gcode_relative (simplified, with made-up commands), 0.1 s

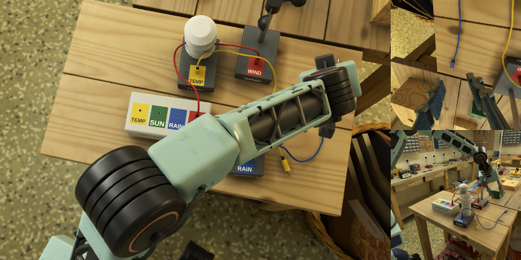R 653 -197 162, 49 -8 -87, -53 76 -37, 44. Base. Camera 256 -83 1025, 19 10 -98, 46 -89 0

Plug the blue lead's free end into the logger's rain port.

G91 G1 X5.9 Y-5.2 Z-10.5 A4.2 B-2.1 C-3.8 S44.0
